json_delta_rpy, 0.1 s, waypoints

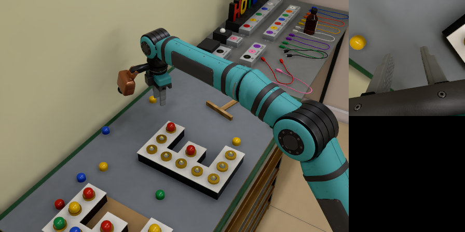R 992 -177 103, 0 0 -100, -91 42 0, 41. Camera 309 613 927, 46 -59 -66, -80 -60 -2

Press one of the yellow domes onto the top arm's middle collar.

{"arm": {"position": {"x": 78.2, "y": -53.7, "z": -40.0}, "rotation": {"roll": -0.1, "pitch": -0.4, "yaw": 12.4}}}
